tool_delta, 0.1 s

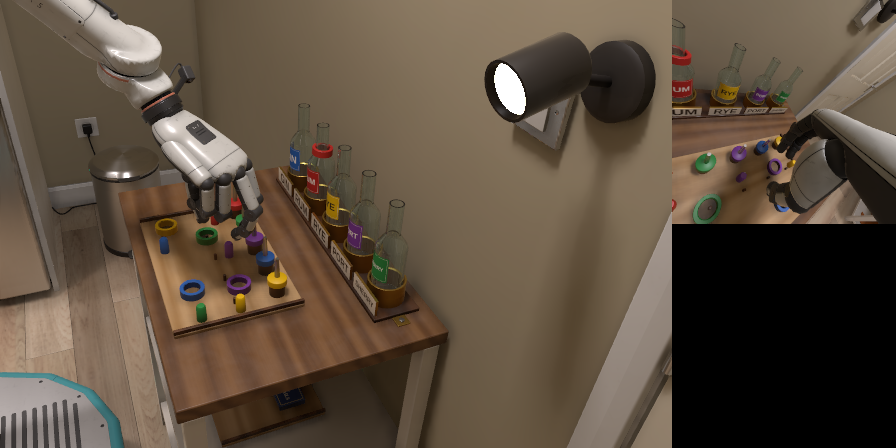R -163 569 836, 0 100 -1, 90 -1 -43, 55, tips 21 28 177, 33 104 178, 9 105 178, -14 57 93, -30 56 84. Base. Camera 690, 3 56 83, 100 -5 0

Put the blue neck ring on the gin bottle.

R457491523499500502501t500500500r500500499l500500499 B500500500
